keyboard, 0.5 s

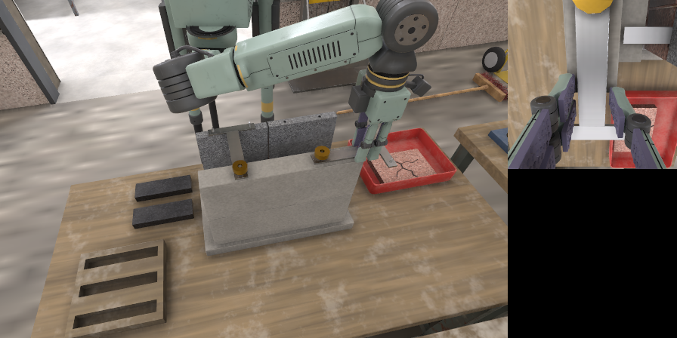R 202 434 437, 0 100 0, -18 0 98, 31. Base. Camera 711, -3 75 66, 100 4 0

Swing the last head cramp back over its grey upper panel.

> a1 r2 l1 x31
